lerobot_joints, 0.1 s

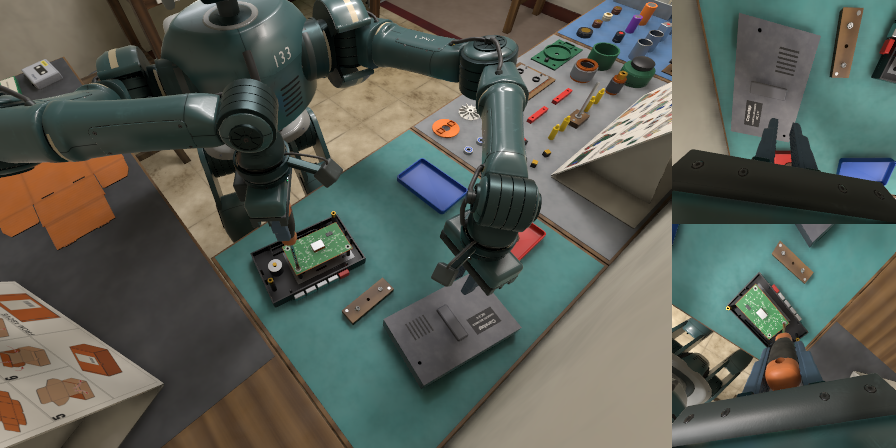R joints 124 22 -101 95 -58 89 3, 414 -48 203, 0 2 -100, 92 -38 -1, 32. L joints 102 27 -96 64 -80 94 -49, 580 190 110, 0 0 -100, -100 -7 0, 18. Torso joints 264. Base. Camera 756 -77 676, -53 18 -83, 39 92 -5
{"right_j1.pos": 123.7, "right_j2.pos": 22.2, "right_j3.pos": -100.7, "right_j4.pos": 95.2, "right_j5.pos": -58.3, "right_j6.pos": 89.4, "right_j7.pos": 2.6, "right_grip.pos": 29, "left_j1.pos": 101.9, "left_j2.pos": 27.4, "left_j3.pos": -96.4, "left_j4.pos": 64.4, "left_j5.pos": -80.0, "left_j6.pos": 93.6, "left_j7.pos": -49.0, "left_grip.pos": 16, "t1.pos": 263.6, "forward.pos": 0.0, "left.pos": 0.0, "turn_left.pos": 0.0}

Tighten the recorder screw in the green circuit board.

{"right_j1.pos": 127.6, "right_j2.pos": 21.2, "right_j3.pos": -105.7, "right_j4.pos": 96.0, "right_j5.pos": -55.7, "right_j6.pos": 85.8, "right_j7.pos": 30.7, "right_grip.pos": 0, "left_j1.pos": 101.9, "left_j2.pos": 27.4, "left_j3.pos": -96.4, "left_j4.pos": 64.4, "left_j5.pos": -80.0, "left_j6.pos": 93.6, "left_j7.pos": -49.1, "left_grip.pos": 16, "t1.pos": 263.9, "forward.pos": -0.2, "left.pos": 0.0, "turn_left.pos": 0.0}
